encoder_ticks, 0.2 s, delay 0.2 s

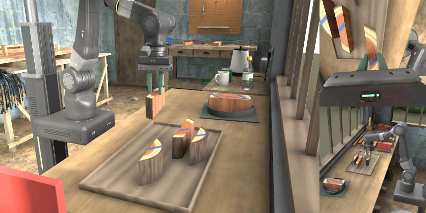R joints 11 26 83 0 71 -109, 509 -157 178, 0 0 -100, -99 -14 0, 27. Torso joints 399. Base. Camera 861 -1008 402, -35 89 -29, 93 37 0
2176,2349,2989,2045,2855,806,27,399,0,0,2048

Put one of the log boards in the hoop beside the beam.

2059,2363,2944,2046,2886,1106,0,399,0,0,2048
